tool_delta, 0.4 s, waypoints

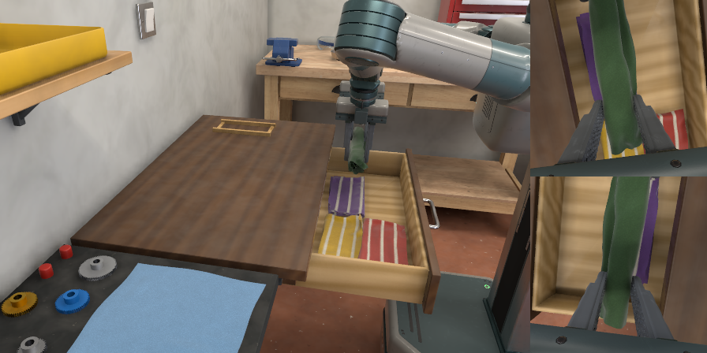R 292 484 1253, 0 99 -14, -97 3 22, 34. L 257 484 1100, 3 99 13, 97 0 -23, 42. Base. Camera 1333, 0 45 89, 100 -1 0

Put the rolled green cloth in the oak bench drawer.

R482433580503500500491 L497570579497500499491 B500500500
